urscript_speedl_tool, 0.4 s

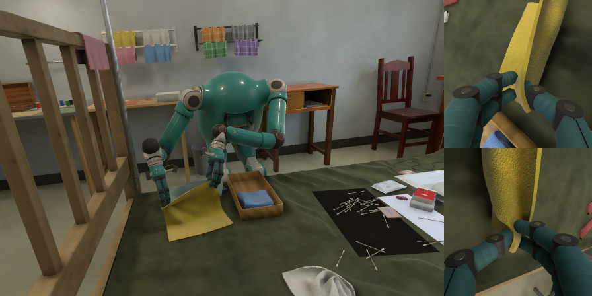R -251 492 845, 26 81 -54, 33 -59 -73, 0, tips 0 -12 145, 12 3 147, -12 6 147. L -69 465 925, -17 76 -63, -59 44 68, 0, tips 0 8 147, 12 -8 148, -12 -8 148. Base. Camera 597, -2 32 95, 100 6 0

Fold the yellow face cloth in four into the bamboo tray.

speedl(in_tool([0.000, -0.092, 0.016, 0.08, -0.02, -0.02]), a=5) # right
rq_move(255) # right
set_thumb([0.000, 0.000, 0.000]) # right
set_index([0.000, 0.000, 0.000]) # right
set_middle([0.000, 0.000, 0.000]) # right
speedl(in_tool([-0.034, 0.086, 0.020, 0.00, -0.03, 0.01]), a=5) # left
rq_move(255) # left
set_thumb([0.000, 0.000, 0.000]) # left
set_index([0.000, 0.000, 0.000]) # left
set_middle([0.000, 0.000, 0.000]) # left
set_base([0.000, 0.000, 0.000])
